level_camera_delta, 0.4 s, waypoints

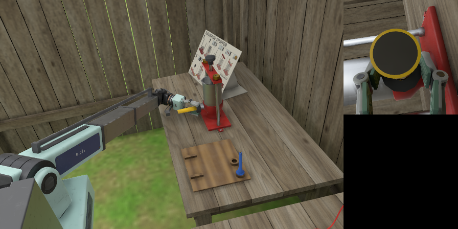R 17 865 1251, 83 9 -55, -3 99 12, 52. Base. Camera 936, -7 57 81, 99 13 0

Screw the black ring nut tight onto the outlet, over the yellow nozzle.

R499505502584500515490 B500500500
